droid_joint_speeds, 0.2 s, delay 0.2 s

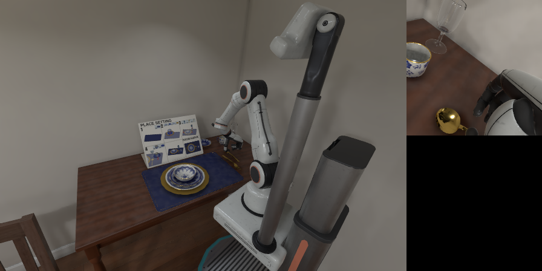R joints 24 28 111 -69 53 105, 511 -338 30, 1 0 -100, -20 -98 0, 11, tips 25 43 154, 25 89 156, 9 61 104, -14 57 93, -30 55 84. Torso joints 453. Base. Camera -213 643 770, 65 -61 -46, -67 -74 4

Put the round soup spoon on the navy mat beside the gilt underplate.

[0.01, 0.08, 0.03, -0.10, -0.12, 0.13, 0.91, 0.000, 0.000, 0.000, 0.000, 0.000, 0.000, 0.000, 0.000, 0.000, 0.000, 0.000, 0.000, 0.000, 0.000, 0.000, 0.000, 0.000, 0.000, 0.00]
